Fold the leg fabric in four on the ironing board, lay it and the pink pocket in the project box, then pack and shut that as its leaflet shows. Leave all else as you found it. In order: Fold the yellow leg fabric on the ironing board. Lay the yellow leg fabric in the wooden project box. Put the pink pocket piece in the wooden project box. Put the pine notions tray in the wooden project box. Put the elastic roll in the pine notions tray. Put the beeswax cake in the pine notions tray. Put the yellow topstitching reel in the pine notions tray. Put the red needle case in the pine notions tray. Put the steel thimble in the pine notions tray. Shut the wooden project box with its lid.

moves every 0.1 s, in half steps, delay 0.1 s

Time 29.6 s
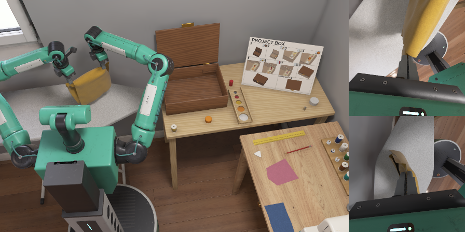C554 R410819561500600500552500414003e494769511 L370819536500600500573500431002e288786515

B508429459
B508428458
B508429458
B508431459
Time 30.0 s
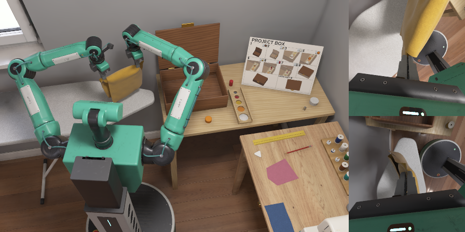C554 R456819561500600500541500409003e534769501 L414819541500600500564500423002e330786531

B508434461
B507438464
B507444467
B506451471
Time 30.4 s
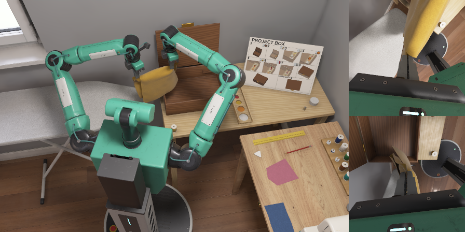C554 R498820557500600500531500405003e567769489 L454819542499600500555500416002e368786540

B505459476
B504468481
B504477486
B502487492
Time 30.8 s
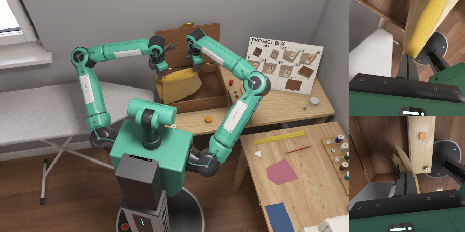C554 R523819551500600500524500403003e585769481 L478819539499600500549500413002e389786544

hold
hold
hold
hold
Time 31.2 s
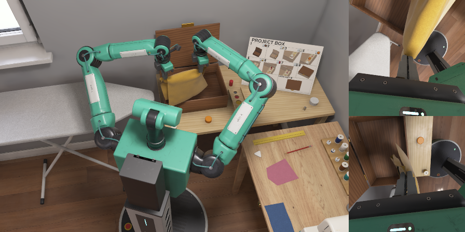C554 R525819551500600500524500403003e586769480 L480819539500600500548500413002e390786544

hold
hold
hold
hold
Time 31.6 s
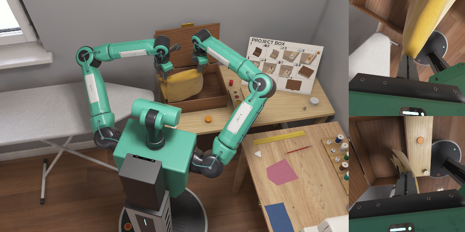C554 R526819551500600500524500403003e586769480 L481819539500600500548500412002e391786544

hold
hold
hold
R510502517500502500500 L508502520
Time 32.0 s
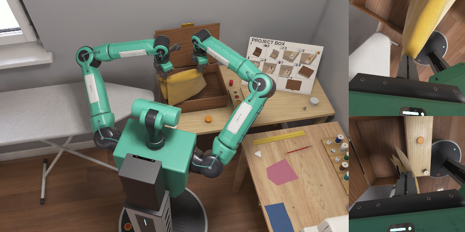C554 R526819551500600500524500403003e586769480 L481819539500600500548500412002e391786544

R518504540500504500500 L518506547
R531510563500506500500 L529510574
R536514577500506500500 L532512591500498500500e536514515
R537516580501508498500 L532514593
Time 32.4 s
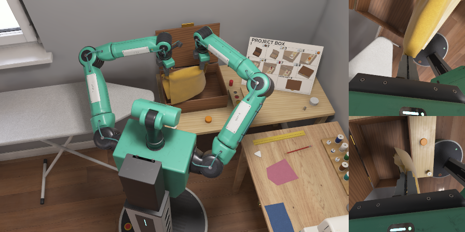C554 R530821561500600500521500402003e584773486 L485821550500600499548500413002e396789547

R535520579503508500500e471526545 L530520592503498500500
R527530576504506501500 L524532588506498499500
R520546573507504500500 L517544583507496500500
R507560566510502500500 L507560573509494501500
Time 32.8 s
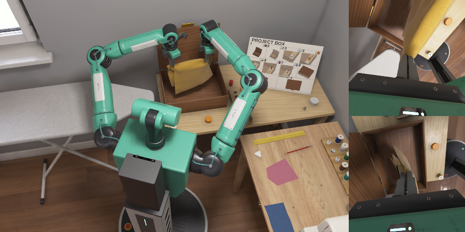C554 R537827577499600501516501401003e579780495 L491827570500600501550501413002e403793550

R499570558512502501500 L498570562512492501500
R494570554513500502500 L492572556514492500500e495528511
R492566553514500500500 L489566554516494502500
R491552555519500501500 L488552555519496504500
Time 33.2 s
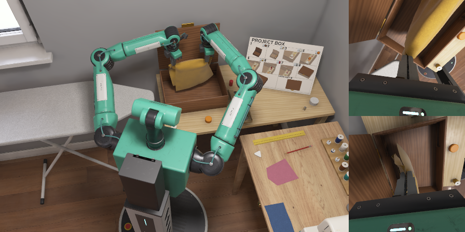C554 R537841591498600508515509402003e577788502 L491841583499600509554508417002e403799552

R490540556522500503500 L490542556522498503500
R491530555525500506500e493524517 L491530557525500503500
R493530549524500504500 L492528550524500504500
R497538518516500502500 L495538518515504503500
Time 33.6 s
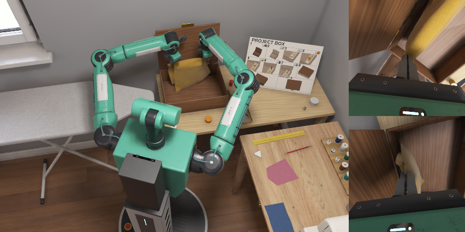C554 R535850602496597523515524404003e576792505 L489850596496597524555522419002e403802553

R503552482 L503552482505508503500
R508560450498500499500 L507562451496510502500
R510562434493500500500 L512562435492510501500
R512560428488500499500 L512562428487512501500
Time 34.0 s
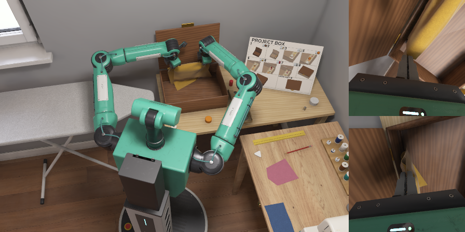C554 R536861598496596527515527405003e583794501 L490862591496596526550525417002e401807555

R511560429484500498500e525510488 L511558429486512500500e503524507
R511556429482500497500e519508491 L511558429484512501500
R510554431483502496500 L510554431484512501500
R509552435485500497500 L512552435484512498500
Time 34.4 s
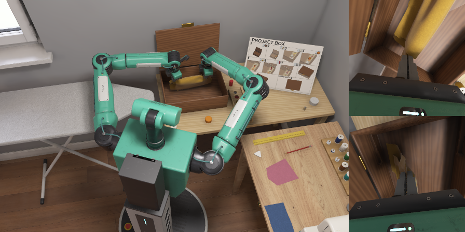C554 R538874584498599516515517403003e589795498 L492874577497599517543517411002e401812556

R510550441487500498500 L509550443487510498500
R510546448488500499500 L507548449488510499500
R508544454491500499500 L508546454490510500500
R507546456491500499500 L507546456490510500500
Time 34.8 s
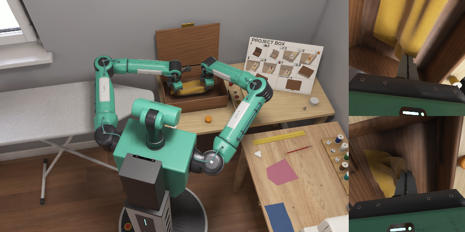C554 R540885572499600508515508402003e593798497 L494885565499600508536508407002e402818557

R506546457490500498500 L506544460491510499500
R505540462491500499500e502512504 L505542462491508499500
R503532468493500500500 L505534469493506500500
R502518480496502499500 L501520481496504499500
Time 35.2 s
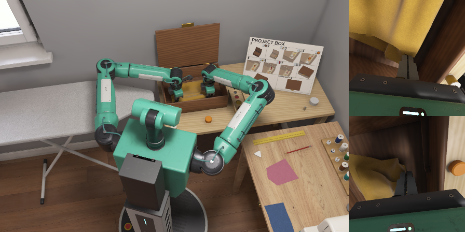C554 R541894564500600501516501401003e594800497 L495894557500600501530501405002e404824558

R500506493
hold
hold
L500498497
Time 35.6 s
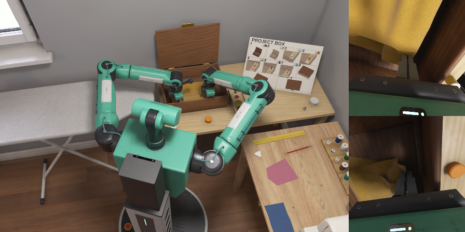C554 R541896563500600500515500401003e594801497 L495896556500600500529500404002e403824558

hold
hold
R500498497500500500525 L498498499500500500526
hold
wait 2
